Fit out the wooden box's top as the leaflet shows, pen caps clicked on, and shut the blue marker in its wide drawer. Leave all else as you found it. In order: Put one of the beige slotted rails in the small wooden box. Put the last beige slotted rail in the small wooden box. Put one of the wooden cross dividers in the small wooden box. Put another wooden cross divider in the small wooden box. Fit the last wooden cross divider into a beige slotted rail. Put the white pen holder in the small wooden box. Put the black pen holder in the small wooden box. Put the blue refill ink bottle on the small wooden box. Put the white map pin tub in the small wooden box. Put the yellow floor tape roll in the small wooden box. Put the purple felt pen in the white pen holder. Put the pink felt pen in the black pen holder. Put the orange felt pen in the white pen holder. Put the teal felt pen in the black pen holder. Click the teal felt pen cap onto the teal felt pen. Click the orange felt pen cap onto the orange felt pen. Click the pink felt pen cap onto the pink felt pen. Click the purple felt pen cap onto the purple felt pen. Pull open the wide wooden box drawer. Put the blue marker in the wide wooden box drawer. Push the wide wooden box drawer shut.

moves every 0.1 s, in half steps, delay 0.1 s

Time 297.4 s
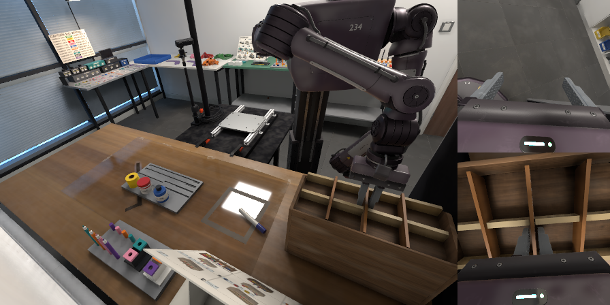C536 R576615345492599486413500549016e525513387 L655709462568572514553464423110e645598428

R501484504
R501466507
R498440510499502501500
R488424511496500501540
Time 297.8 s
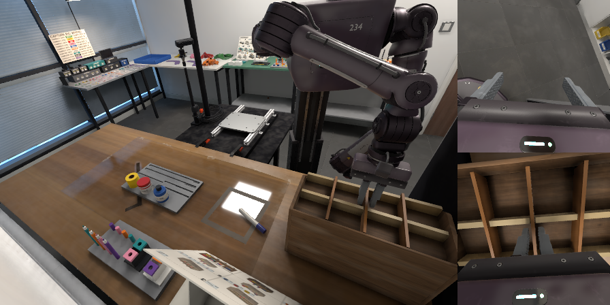C536 R577612345492599486413500549016e524511388 L655709462568572514553464423110e645598428

R449442503494500503500
R410470493494500505500e434472519
R390492489494500503500e428482522
R387504489494500503500
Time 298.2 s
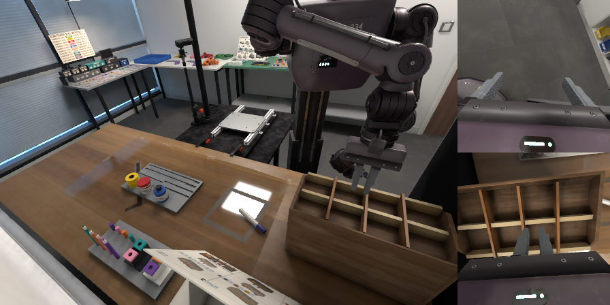C536 R567600345490598482413500550016e514503391 L655709462568572514553464423110e645598428

R389510490494500503500
R391512493494500505500
R393512495494500505500
R395514495494500503500
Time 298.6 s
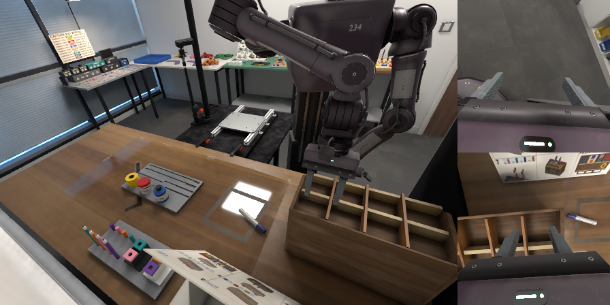C536 R542602342487597478413500550056e497502397 L655709462568572514553464423110e645599428

R394516496494500503500e429526537
R393516497493500504500e427538542
R391518499494500505500e433538545
R392518500496500504500e438540548
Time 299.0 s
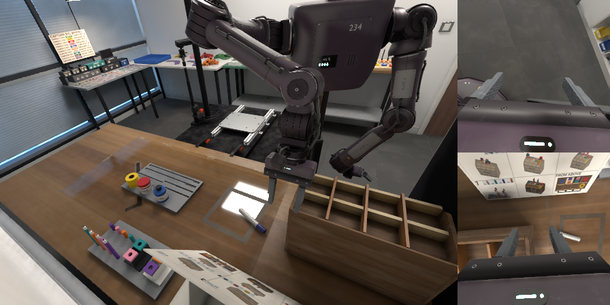C536 R518605341485595473413501550056e481507406 L655709462568572514553464423110e645599428

R394518502494500503500e444538551
R394520502493500504500
R397522502493500504500
R397520502494500503500e465530548
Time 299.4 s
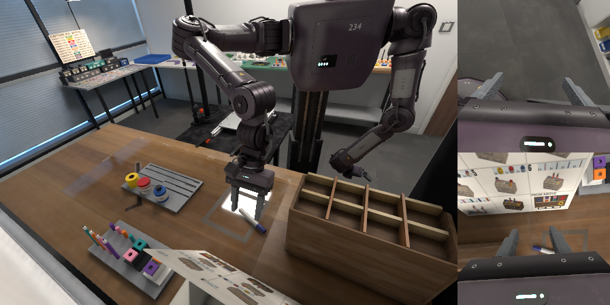C536 R494610341483594469413500549056e468515418 L655709462568572514553464423110e644598428

R396522505496500504500
R396524505494500505500
R399526505493500504500
R399530505493500504500e483530535
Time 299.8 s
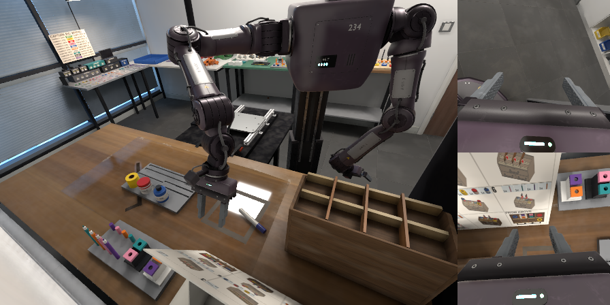C536 R470616341480592466413500549056e461520429 L655709462568572514553464423110e645598428

R399534505493500504500
R402538502493500504500
R407546495493500504500
R417554492494500503500
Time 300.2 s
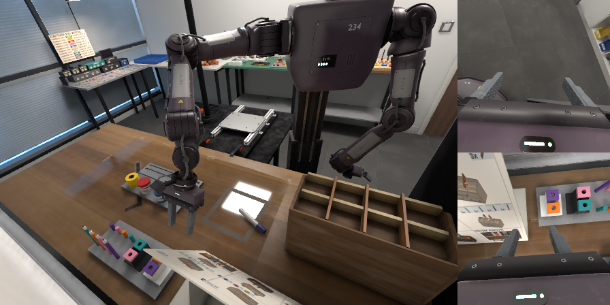C536 R447624341478590461413500549056e458526435 L655709462568572514553464423110e645598428

R433560485494500503500
R450560480496500504500
R473546482497500503500
R492528485
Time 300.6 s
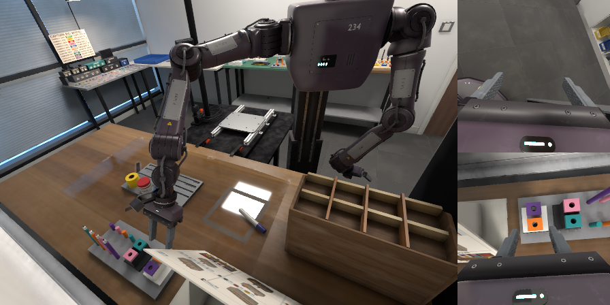C536 R432636339477588459413500549056e461533428 L655709462568572514553464423110e645598428

R503510494497500500500
R504500502
hold
hold
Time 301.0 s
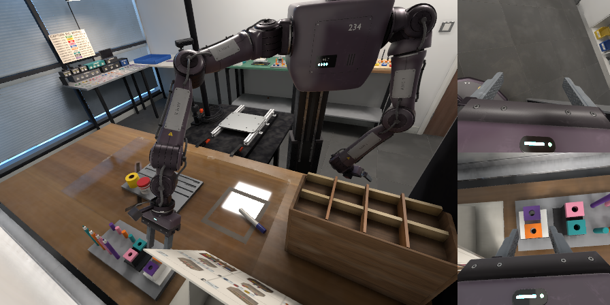C536 R429641336476587457413500549056e463536425 L655709462568572514553464423110e645598428

hold
hold
R506496500
R507496502
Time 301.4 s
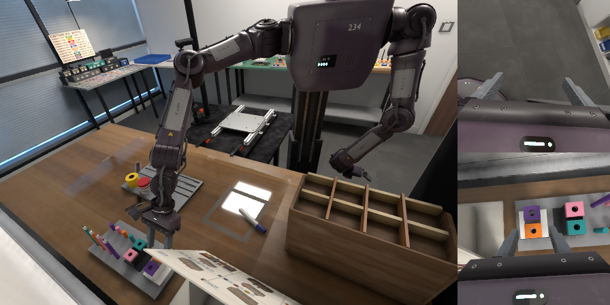C536 R429642336476587457413500549056e463536425 L655709462568572514553464423110e645598428

R506496500
hold
hold
hold
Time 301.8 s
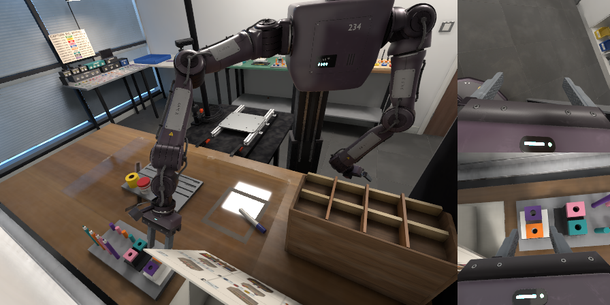C536 R429641336476587457413500549056e463536425 L655709462568572514553464423110e645598428

R500504497499500501500
R496510493
R492522485499500501500
R490532482
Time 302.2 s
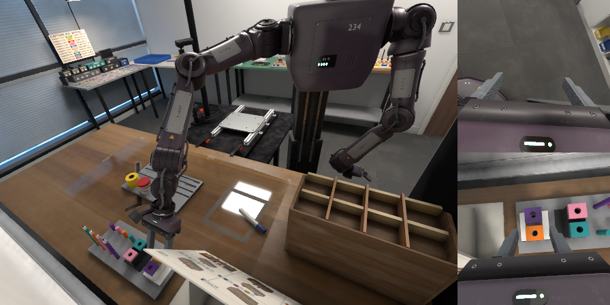C536 R428643334476587457413500549056e464537423 L655709462568572514553464423110e645598428

R494530484
R495522488
R497512494499500501500
R500506500
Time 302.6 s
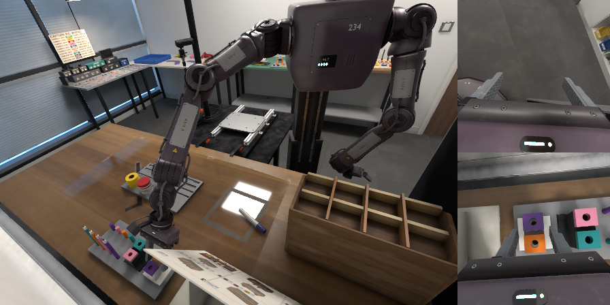C536 R426650330476587456413500549056e470545417 L655709462568572514553464423110e645598428

hold
hold
R501496501500500500460
R501496501500500500460
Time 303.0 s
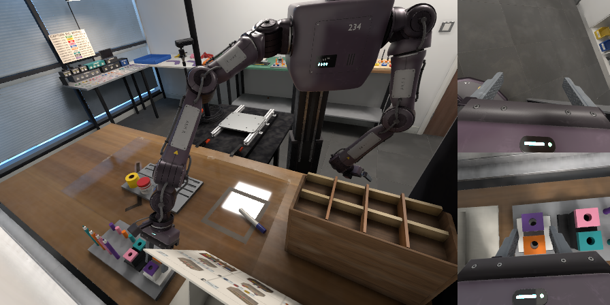C536 R426651330476586456413500549056e471546416 L655709462568572514553464423110e645598428

R503498503500500500460
hold
R503496503499500501460
R503496503499500501490
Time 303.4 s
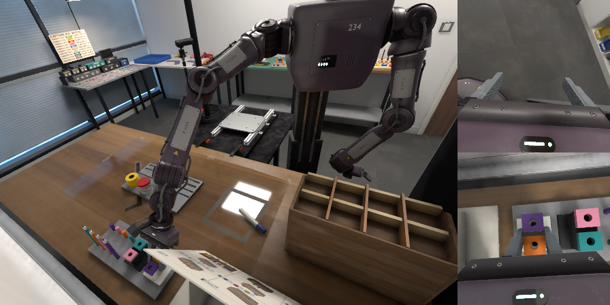C536 R426651330476587456413500549036e472546416 L655709462568572514553464423110e645598428

R503496503500500500490
R504496502500500500490
hold
hold
hold
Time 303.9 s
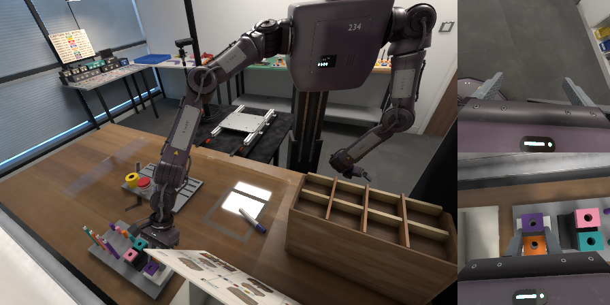C536 R426651330475586456413500549036e471546416 L655709462568572514553464423110e645598428

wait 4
R501494504
hold
hold
hold
R503484503
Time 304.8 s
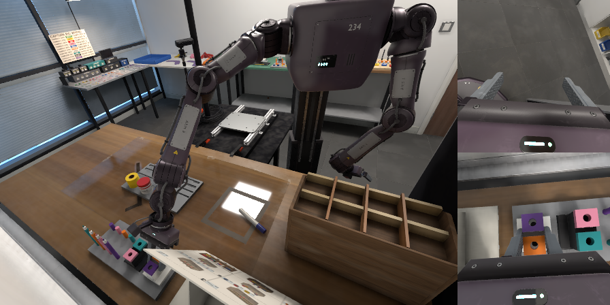C536 R426651330475586456413500549036e471546417 L655709462568572514553464423110e645598428

R503468503
R501442504
R504418504
R507402507
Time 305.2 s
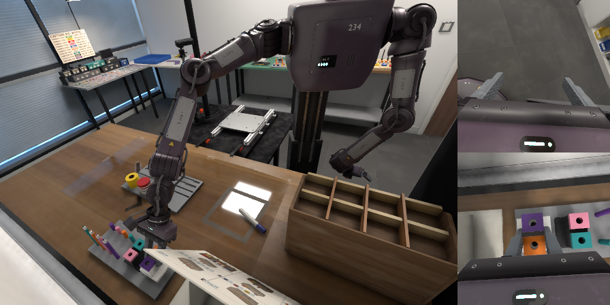C536 R426642330475586456413500549036e468541419 L655709462568572514553464423110e645598428

R508396512
R513394518
R523396522
R540406526
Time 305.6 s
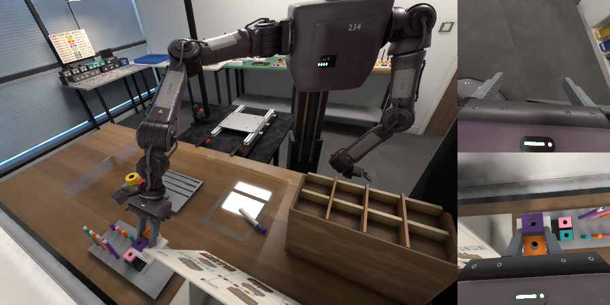C536 R428620333475586456413500549036e460528429 L655709462568572514553464423110e645598428

R558416528
R576432528
R589448524
R597462520503502500500
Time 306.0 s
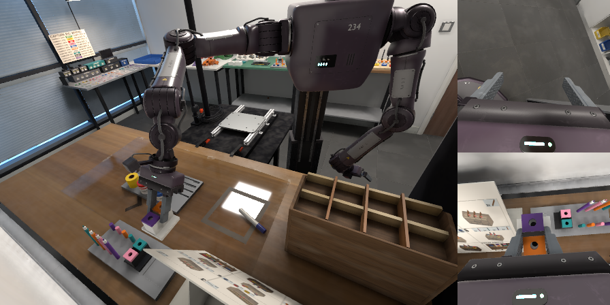C536 R441603339475586455413500549036e456523441 L655709462568572514553464423110e645598428

R604472517e505484493
R607480514
R609484510
R609488507
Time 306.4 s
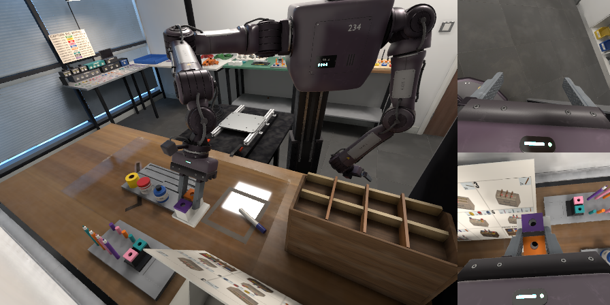C536 R464598342475586456413500550036e456520441 L655709462568572514553464423110e645599428

R607490505
R609492504
R609492501e532480436
R608494500e540478428
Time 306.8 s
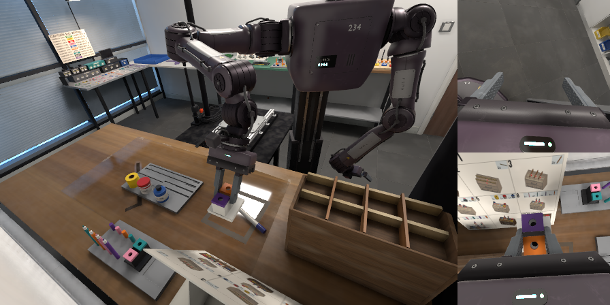C536 R487596343475587457413500550036e460518431 L655709462568572514553464423110e645599428

R608494500e545482430
R606496498e555484426
R608498497e567470426
R609498496e583458425
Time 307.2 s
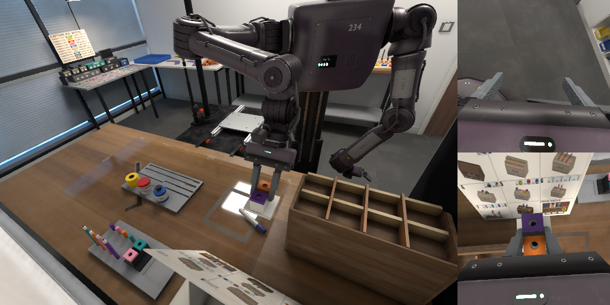C536 R510595342475587457413500550036e470514416 L655709462568572514553464423110e645599428

R608496494e588458434
R607496493e595462441
R607498493e598474447
R605498491e603476456
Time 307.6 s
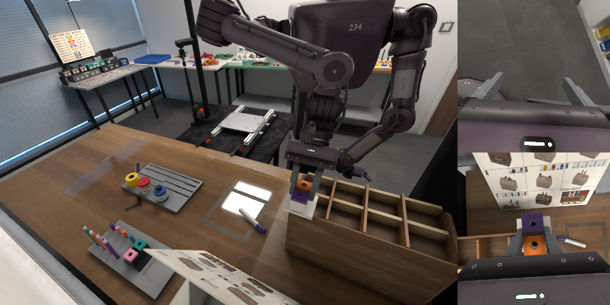C536 R531595340475587457413499550036e490505401 L655709462568572514553464423110e645598428

R605500491e602486464
R604498490e599498470
R602500491e604494478
R595500489e598496487
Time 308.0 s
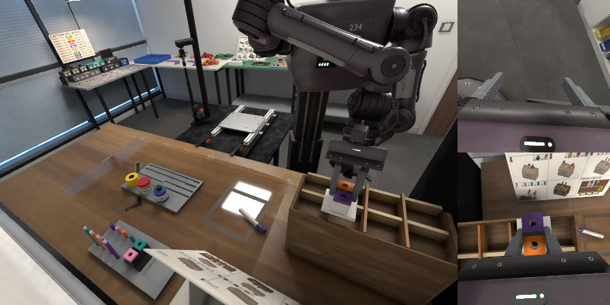C536 R557596337475587457413499550036e512501392 L655709462568572514553464423110e645599428

R584500489e583512490
R557502492e557514494
R533502495
R511498498
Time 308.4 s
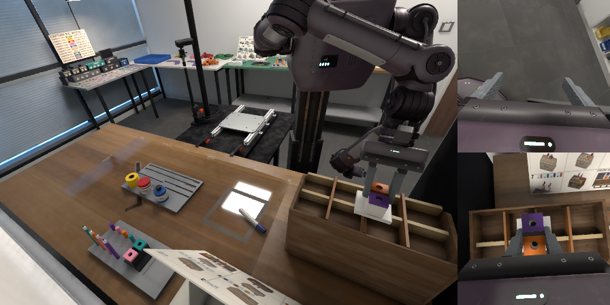C536 R574596335474587457413499550036e531502390 L655709462568572514553465423110e645598428

R500498503
hold
hold
hold
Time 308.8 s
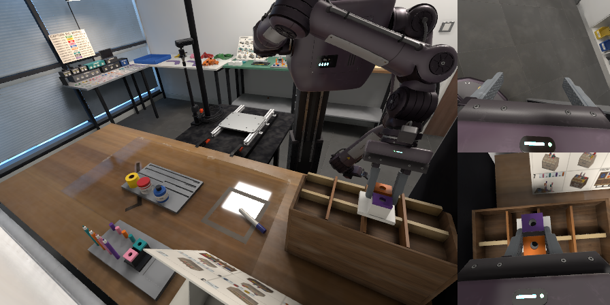C536 R575596334475587457413499550036e532503390 L655709462568572514553464423110e645598428

hold
R497498503
R494500503
hold
hold
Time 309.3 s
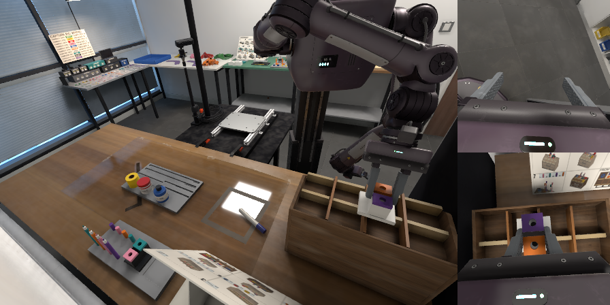C536 R574597334475587457413499550036e532503390 L655709462568572514553464423110e645598428

hold
R500498497499500499500
R502500490496500496500
R504502480496500493500
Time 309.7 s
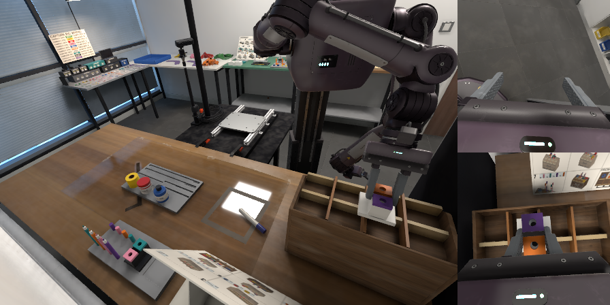C536 R575597333476587456413501549036e532503390 L655709462568572514553464423110e645598428

R504504472495500491500
R504506472495500491500
R504506475495498491500
R504504483496498493500
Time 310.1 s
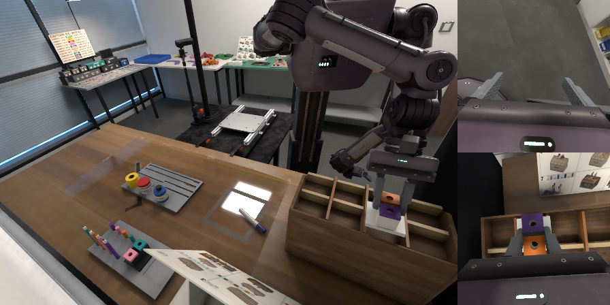C536 R576598327481586453413507549036e531505389 L655709462568572514553464423110e645598428

R503504492
R500502497499500499500
hold
hold
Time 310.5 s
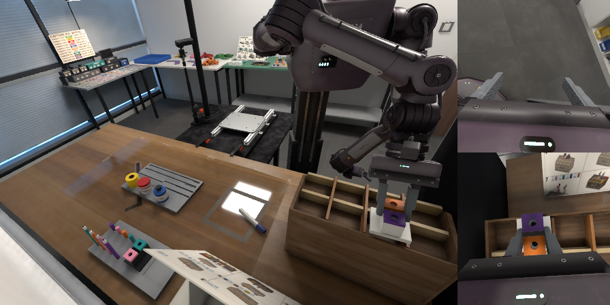C536 R577599325484586452413511549036e530506389 L655709462568572514553464423110e645598428

hold
R498502504
R498508504
R498510504
R498506504
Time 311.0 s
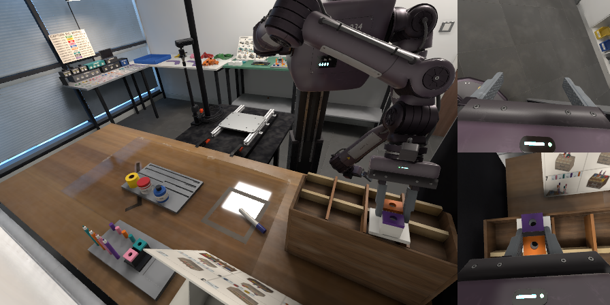C536 R576601325484586452413510549036e530507389 L655709462568572514553464423110e645598428

R494504505
R494504505500500503500
R497506503503500506500
R501506501505500509500
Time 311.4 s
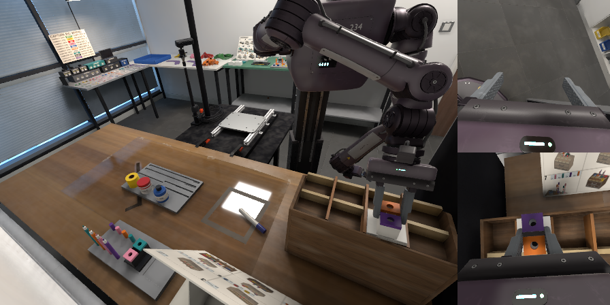C536 R576602325482586452413509549036e530508388 L655709462568572514553464423110e645598428

R503508500505500509500
R501508501504500507500
R501508501504500507500
R500508503
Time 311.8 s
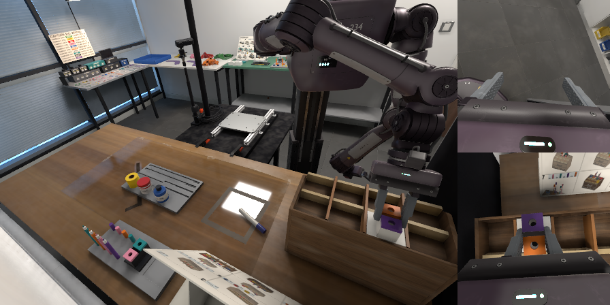C536 R576605325477587456413502549036e535510388 L655709462568572514553464423110e645598428

R498508504
R498508504
R499510501
R499510501
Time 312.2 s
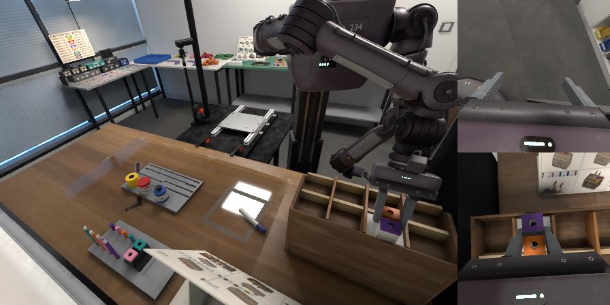C536 R577607325476587456413500549036e537511388 L655709462568572514553464423110e645598428

R498508504
R498508504
R497510503
R497508503
